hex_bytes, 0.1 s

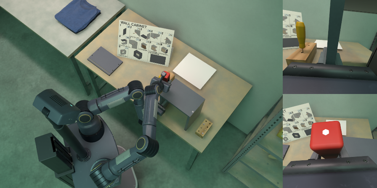R 87 1532 863, 38 65 66, 87 0 -50, 42. L 96 1799 870, 66 -2 75, 75 0 -66, 16. Base. Camera 1924, -4 89 45, 100 4 0

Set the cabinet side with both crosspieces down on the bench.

8397FA7CF8148027F5B5C800800800800800800FFF800800800
